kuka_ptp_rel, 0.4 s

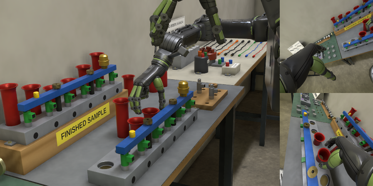R joints 85 37 -90 112 67 -50 45, 451 0 107, -9 19 -98, 76 65 6, 68, tips 15 5 125, 24 88 126, 6 88 126, -10 40 66, -22 39 60. L joints 123 85 -58 118 104 -114 36, 282 383 395, 0 0 -100, -100 0 0, 96, tips 15 12 123, 21 -106 124, 4 -106 125, -13 -107 122, -28 -104 102. Torso joints 415. Base. Camera 197 1100 519, 24 -92 -30, -97 -24 -4

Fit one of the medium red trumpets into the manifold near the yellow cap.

R: PTP_REL {A1 7.04, A2 7.31, A3 4.08, A4 -3.67, A5 16.91, A6 -3.85, A7 -15.43}
R: GRIP(69.7)
L: PTP_REL {A1 -0.14, A2 0.14, A3 -0.07, A4 0.24, A5 -0.01, A6 0.21, A7 0.06}
SET_torso({t1 1.3})
